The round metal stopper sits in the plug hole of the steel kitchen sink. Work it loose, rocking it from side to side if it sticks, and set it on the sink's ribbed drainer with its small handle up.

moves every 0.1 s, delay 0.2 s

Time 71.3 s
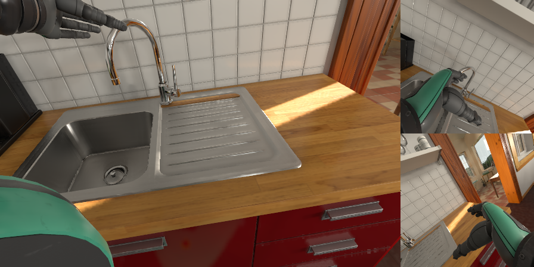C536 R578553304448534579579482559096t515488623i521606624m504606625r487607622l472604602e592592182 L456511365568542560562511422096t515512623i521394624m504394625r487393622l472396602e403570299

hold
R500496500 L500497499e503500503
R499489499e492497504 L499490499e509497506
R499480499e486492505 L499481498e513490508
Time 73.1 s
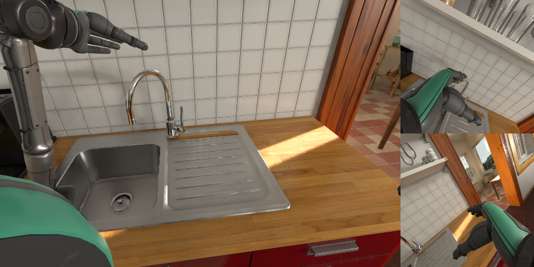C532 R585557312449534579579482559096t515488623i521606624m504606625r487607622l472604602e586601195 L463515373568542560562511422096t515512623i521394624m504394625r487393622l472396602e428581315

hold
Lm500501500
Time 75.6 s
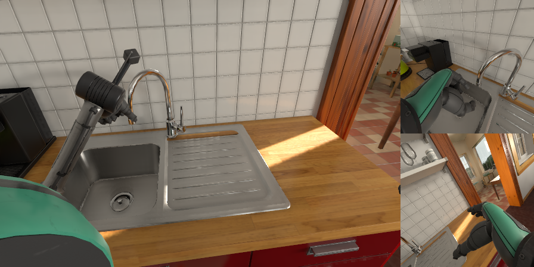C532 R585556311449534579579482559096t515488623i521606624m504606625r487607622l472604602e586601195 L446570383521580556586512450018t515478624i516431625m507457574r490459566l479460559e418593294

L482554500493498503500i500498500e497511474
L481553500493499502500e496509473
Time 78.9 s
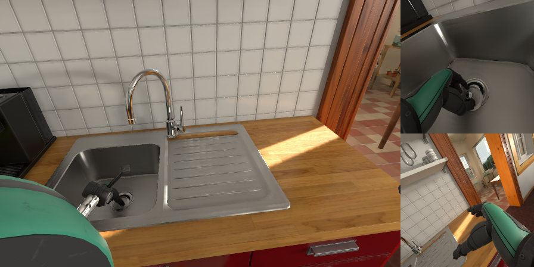C532 R585556311449534579579482559096t515488623i521606624m504606625r487607622l472604602e586601195 L418658391523594527575501434017t515476624i515431625m506457574r490460566l479461559e418600277

hold
Li500504500
Lt500496500i500504500
Li500504500
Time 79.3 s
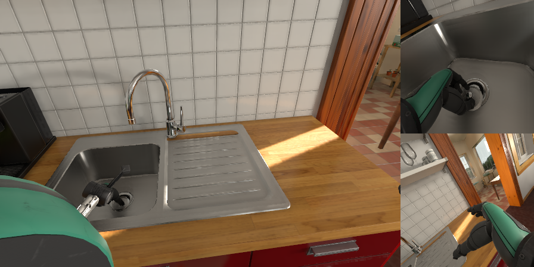C532 R585556311449534579579482559096t515488623i521606624m504606625r487607622l472604602e586601195 L418658391523594527575501434012t515473624i515434625m506457574r490460566l479461559e418600277

Lt499497500i500504500
Lt499497500i500505500
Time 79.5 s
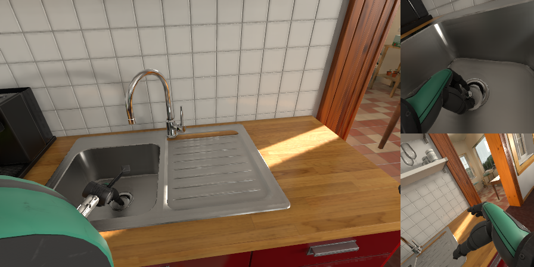C532 R585556311449534579579482559096t515488623i521606624m504606625r487607622l472604602e586601195 L418658391523594527575501434010t515471624i515436625m506457574r490460566l479461559e418600277

Lt500497499i500504499
Lt501490497i501510496m500500497r500500498l500500498
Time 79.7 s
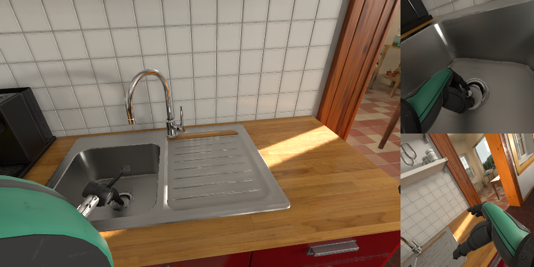C532 R585556311449534579579482559096t515488623i521606624m504606625r487607622l472604602e586601195 L418658391523594527575501434008t515471624i515437626m506457574r490460566l479461559e418600277

Lt502483495i503516494r500500497
L500498500t502482494i503516494m500500497l500500497
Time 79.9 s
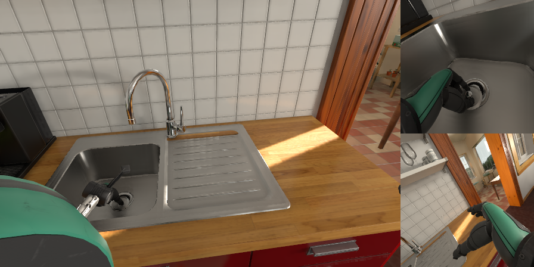C532 R585556311449534579579482559096t515488623i521606624m504606625r487607622l472604602e586601195 L418658391523594527575501434008t515470624i515439626m506457574r490460566l479461559e418600277

L500495500i503516494m500500497r500500497
L500490500m500500497r500500497l501500498
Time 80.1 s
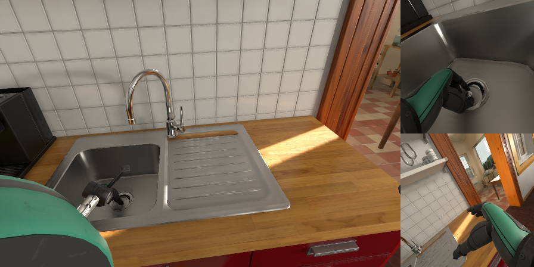C532 R585556311449534579579482559096t515488623i521606624m504606625r487607622l472604602e586601195 L418658391523594527575501434006t515469624i516440625m506457572r490460564l479460557e418600277

L500485500m500500497l501499498
L500485500m500500497r500500497l501499498
